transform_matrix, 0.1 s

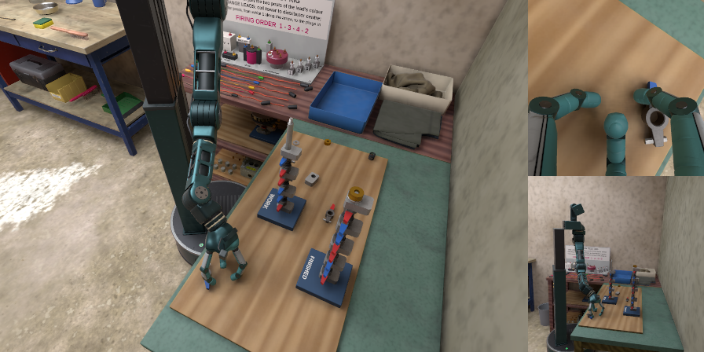R 87 -632 19, -2 -51 -86, -91 37 -19, 41, tips 0 -30 147, 30 17 153, 19 -11 99. Base. Camera 159 -1014 842, 7 68 -73, 100 -9 2
matrix: -0.412 -0.911 -0.022 0.087 -0.780 0.365 -0.507 -0.632 0.470 -0.192 -0.861 0.019; gripper: 0.041; thumb: 0.000 -0.030 0.147; index: 0.030 0.017 0.153; middle: 0.019 -0.011 0.099
base: 0.000 0.000 0.000

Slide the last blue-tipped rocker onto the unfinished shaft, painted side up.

matrix: -0.412 -0.911 -0.021 0.080 -0.780 0.365 -0.508 -0.638 0.470 -0.193 -0.861 0.019; middle: 0.019 -0.010 0.099
